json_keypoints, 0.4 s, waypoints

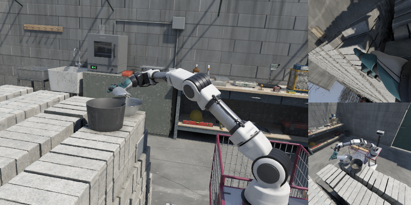R -54 -896 1218, 46 -83 30, 13 -27 -95, 0, tips 70 93 80, 22 41 62, 6 39 53, -12 41 47. Camera 1179 -399 1481, -95 -17 -26, -20 98 7
{"arm": {"points": [-109.7, -796.2, 1181.8, -55.3, -893.4, 1227.5, -52.8, -898.9, 1208.4], "thumb": [69.5, 92.7, 79.5], "index": [22.1, 41.3, 62.4], "middle": [5.6, 39.4, 53.4], "ring": [-12.0, 40.8, 46.9]}}

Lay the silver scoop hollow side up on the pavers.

{"arm": {"points": [-109.9, -797.7, 1189.5, -53.5, -893.4, 1235.8, -51.4, -899.3, 1216.7], "thumb": [64.0, 95.9, 79.3], "index": [22.2, 42.9, 59.5], "middle": [5.4, 42.6, 53.8], "ring": [-12.4, 43.0, 46.8]}}
